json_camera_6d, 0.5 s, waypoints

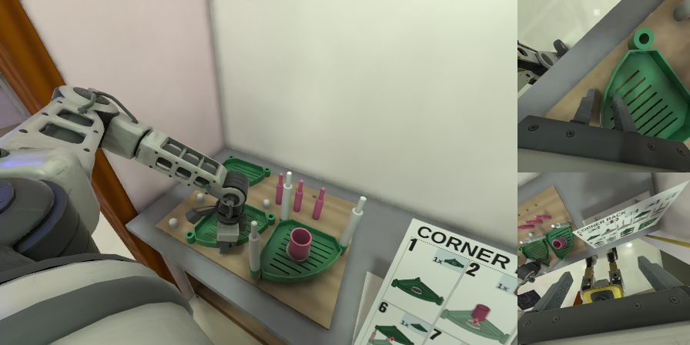R 306 -37 116, 0 77 64, 76 41 -50, 110. L -96 194 583, -20 76 61, -9 -64 77, 31. Base. Head 40 39. Camera 552, 0 -77 -64
{"right": {"position": [0.306, -0.037, 0.116], "rotation": [0.645, -0.485, 0.590, 0.764, 0.410, -0.498], "gripper": 0.110}, "left": {"position": [-0.096, 0.194, 0.583], "rotation": [-0.975, -0.104, -0.197, -0.087, -0.636, 0.767], "gripper": 0.031}, "base": [0.000, 0.000, 0.000], "head": [0.700, 0.688]}

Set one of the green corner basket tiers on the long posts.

{"right": {"position": [0.306, -0.037, 0.116], "rotation": [0.645, -0.485, 0.590, 0.764, 0.410, -0.498], "gripper": 0.110}, "left": {"position": [-0.096, 0.194, 0.583], "rotation": [-0.975, -0.103, -0.196, -0.086, -0.636, 0.766], "gripper": 0.000}, "base": [0.000, 0.000, 0.000], "head": [0.700, 0.688]}
